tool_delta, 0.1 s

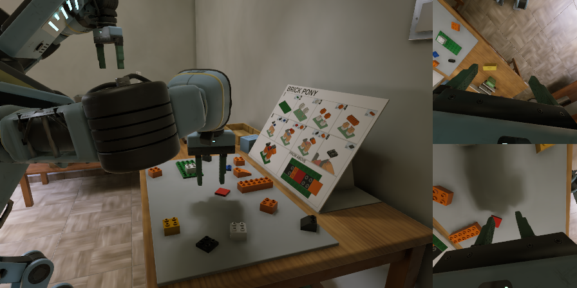R -15 282 607, -1 100 0, -99 -1 -15, 45. L -368 13 968, 0 100 0, -77 0 64, 110. Base. Camera 347, 0 30 95, 100 0 0

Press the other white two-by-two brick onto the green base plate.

R552488505499501506500 L500500500 B500500500
